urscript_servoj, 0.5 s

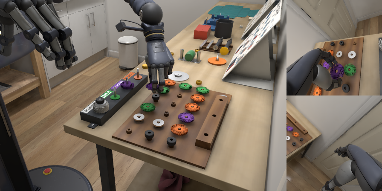R joints 97 70 -60 127 -97 97 -126, 440 -278 331, 0 0 -100, 100 0 0, 96, tips 15 -12 123, 21 106 124, 4 106 125, -13 107 122, -28 104 102. L joints 87 43 -97 100 90 -45 -6, 547 90 97, 0 0 -100, -48 87 0, 43, tips 15 -17 125, 23 -75 125, 6 -74 125, -9 -41 58, -21 -40 53. Torso joints 712. Base. Camera 703 -587 472, -24 83 -51, 96 27 -1
servoj([1.6945, 1.2190, -1.0505, 2.2081, -1.6945, 1.6930, -2.2056]) # right
rq_move(0) # right
set_thumb([0.015, -0.012, 0.123]) # right
set_index([0.021, 0.106, 0.124]) # right
set_middle([0.004, 0.106, 0.125]) # right
set_ring([-0.013, 0.107, 0.122]) # right
set_little([-0.028, 0.104, 0.102]) # right
servoj([1.5242, 0.7491, -1.6931, 1.7382, 1.5668, -0.7789, -0.0974]) # left
rq_move(142) # left
set_thumb([0.015, -0.017, 0.125]) # left
set_index([0.023, -0.075, 0.125]) # left
set_middle([0.006, -0.074, 0.125]) # left
set_ring([-0.009, -0.041, 0.058]) # left
set_little([-0.021, -0.040, 0.053]) # left
set_torso([0.712])
set_base([0.000, 0.000, 0.0000])

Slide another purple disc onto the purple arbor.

servoj([1.6940, 1.2191, -1.0509, 2.2086, -1.6956, 1.6928, -2.2053]) # right
servoj([1.5328, 1.0969, -1.7394, 2.1400, 1.4585, -0.7661, -0.0168]) # left
rq_move(182) # left
set_thumb([0.015, -0.025, 0.124]) # left
set_index([0.023, -0.070, 0.125]) # left
set_middle([0.006, -0.070, 0.124]) # left
set_ring([-0.010, -0.043, 0.055]) # left
set_little([-0.021, -0.041, 0.051]) # left
set_base([0.000, 0.000, -0.0005])
